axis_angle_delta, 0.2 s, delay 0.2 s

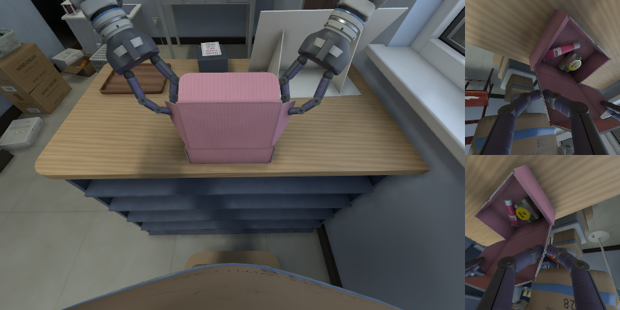R 424 -125 1038, -31 44 -84, -58 -79 -20, 0, tips 0 -5 145, 0 10 145. L 423 138 1039, -31 -44 -84, 57 -79 20, 0, tips 0 7 145, 0 -8 146. Base. Head 0 54. Camera 99 0 1311, 58 0 -82, 0 -100 0

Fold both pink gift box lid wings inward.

right position: 1.0 2.4 -0.1; rotation: 0.20 0.02 0.98 14.6; gripper: 0.0; thumb: 0.0 0.7 -0.4; index: 0.0 -1.2 -0.5
left position: 0.7 -2.2 -0.1; rotation: -0.20 0.01 -0.98 13.3; thumb: 0.0 -0.8 -0.4; index: 0.0 1.4 -0.6
